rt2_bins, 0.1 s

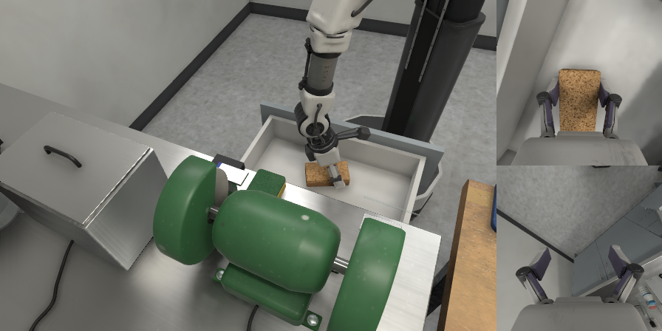R 564 -248 1178, 0 0 -100, 0 100 0, 96. L 444 372 791, -32 11 -94, 33 94 0, 61. Camera 755 841 1521, -11 -62 -78, -95 30 -11

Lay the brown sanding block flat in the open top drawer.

0 128 128 128 128 128 128 0 128 128 137 128 128 128 119
